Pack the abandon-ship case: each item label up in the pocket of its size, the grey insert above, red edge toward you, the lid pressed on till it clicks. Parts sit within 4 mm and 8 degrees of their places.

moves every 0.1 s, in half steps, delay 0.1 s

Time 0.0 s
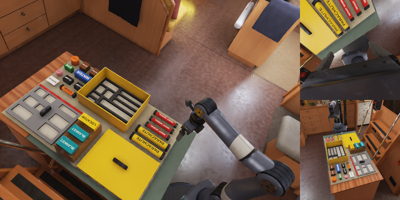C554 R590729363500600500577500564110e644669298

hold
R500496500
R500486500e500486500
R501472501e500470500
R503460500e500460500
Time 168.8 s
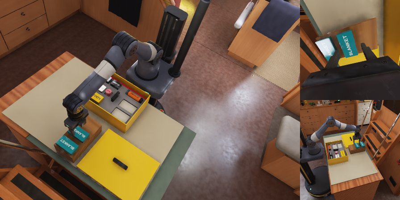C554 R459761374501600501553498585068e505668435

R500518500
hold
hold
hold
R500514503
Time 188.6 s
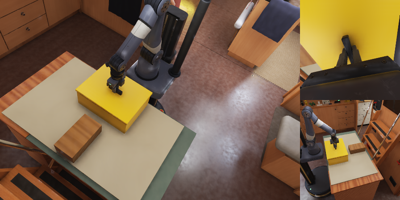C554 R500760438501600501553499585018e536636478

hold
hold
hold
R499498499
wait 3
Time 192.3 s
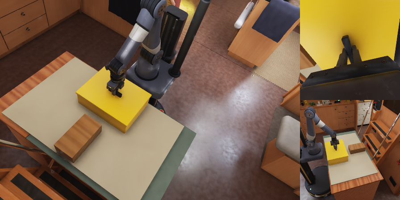C554 R500766438500600500552500585018e532638474

hold
R500488500
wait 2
R500494500500500500540
R500494500500500500540
R500492503500500500540
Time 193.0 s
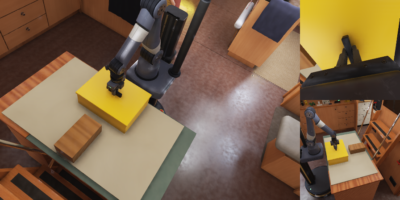C554 R500766438500600500552499585018e532638473

R500492503500500500540
R500472503500500500540
R501448501500500500540
R501424501501500499540
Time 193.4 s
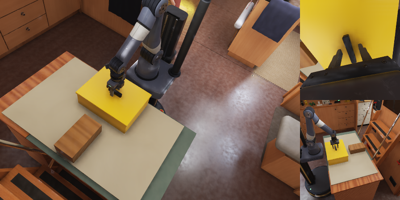C554 R499762437500600500552500585056e534637476

R501410501501500499535
R499404501
R499412501
R499436501
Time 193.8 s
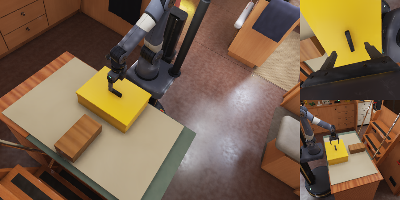C554 R500743437500600500552500585092e545635488

R500460500
R500480500
hold
hold
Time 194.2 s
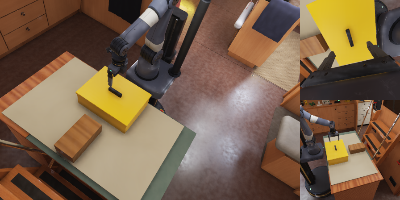C554 R500733437500600500552499585100e549635493

hold
hold
hold
hold
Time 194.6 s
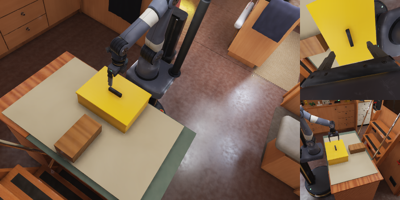C554 R500733437500600501552499585100e549635493

hold
hold
hold
hold
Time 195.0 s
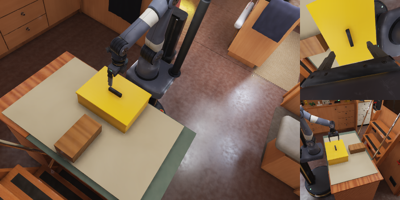C554 R500733437501600501552499585100e549635493

done
